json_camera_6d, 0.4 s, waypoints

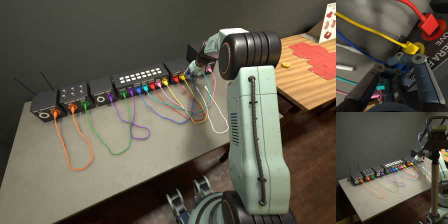R 143 -213 856, -19 31 93, -36 -90 23, 17, tips 0 28 102, 8 -8 127, -8 -7 127. Base. Camera 589, 0 -61 -79
{"arm": {"position": [0.143, -0.213, 0.856], "rotation": [-0.914, 0.292, -0.281, -0.359, -0.905, 0.228], "gripper": 0.017, "thumb": [0.000, 0.028, 0.102], "index": [0.008, -0.008, 0.127], "middle": [-0.008, -0.007, 0.127]}, "base": [0.000, 0.000, 0.000]}

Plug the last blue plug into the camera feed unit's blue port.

{"arm": {"position": [0.139, -0.219, 0.862], "rotation": [-0.914, 0.295, -0.279, -0.357, -0.911, 0.208], "gripper": 0.004, "thumb": [0.000, 0.028, 0.103], "index": [-0.006, -0.002, 0.120], "middle": [0.005, -0.002, 0.121]}, "base": [0.000, 0.000, 0.000]}
